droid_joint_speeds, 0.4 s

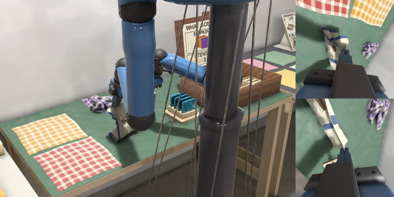R joints -22 -21 130 -13 -89 -57, 367 -156 969, 39 -9 -92, 89 -21 40, 3. L joints -36 -9 119 -9 -88 111, 402 24 968, 39 -9 -91, 89 -21 40, 2. Torso joints 797. Base. Camera -681 1035 1678, 60 -68 -42, -75 -66 -1

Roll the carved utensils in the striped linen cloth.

[0.02, 0.06, 0.15, -0.06, -0.08, -0.07, 0.97, 0.01, 0.07, 0.13, -0.04, -0.09, -0.03, 0.97, 0.000, 0.000, 0.000, 0.000]
